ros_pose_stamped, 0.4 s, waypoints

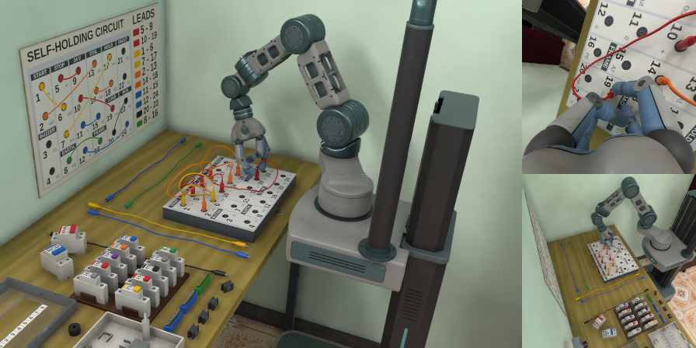R 377 -189 39, -39 17 -91, 83 -36 -42, 0, tips 0 28 121, 21 0 156, 0 45 158, -19 0 155. Base. Camera -161 1314 870, 29 -83 -47, -93 -36 6
pose: {position: {x: 0.3766, y: -0.1888, z: 0.0389}, orientation: {x: -0.817, y: -0.535, z: 0.119, w: 0.181}}
gripper: {position: 0.0000}
thumb: {thumb_x: 0.0000, thumb_y: 0.0281, thumb_z: 0.1210}
index: {index_x: 0.0207, index_y: 0.0000, index_z: 0.1561}
middle: {middle_x: 0.0000, middle_y: 0.0448, middle_z: 0.1578}
ring: {ring_x: -0.0193, ring_y: 0.0000, ring_z: 0.1554}
base: {forward: 0.0000, left: 0.0000, turn_left: 0.000}

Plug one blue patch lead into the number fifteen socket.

pose: {position: {x: 0.3761, y: -0.1882, z: 0.0475}, orientation: {x: -0.819, y: -0.537, z: 0.110, w: 0.169}}
thumb: {thumb_x: 0.0000, thumb_y: 0.0284, thumb_z: 0.1205}
index: {index_x: 0.0207, index_y: 0.0000, index_z: 0.1570}
middle: {middle_x: 0.0000, middle_y: 0.0450, middle_z: 0.1577}
ring: {ring_x: -0.0202, ring_y: 0.0000, ring_z: 0.1574}
